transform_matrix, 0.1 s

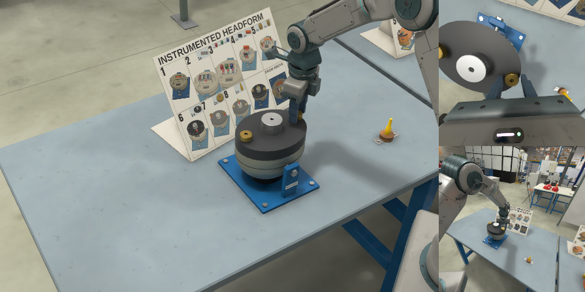R 507 -323 182, 0 -1 -100, -9 -100 1, 39. Base. Camera 201 786 1079, 32 -68 -66, -90 -43 1
matrix: 0.996 -0.094 -0.003 0.507 -0.094 -0.996 -0.005 -0.323 -0.003 0.006 -1.000 0.182; gripper: 0.039
base: 0.000 0.000 0.000

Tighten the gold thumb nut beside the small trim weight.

matrix: 0.913 0.409 -0.006 0.508 0.409 -0.913 0.000 -0.323 -0.005 -0.003 -1.000 0.182
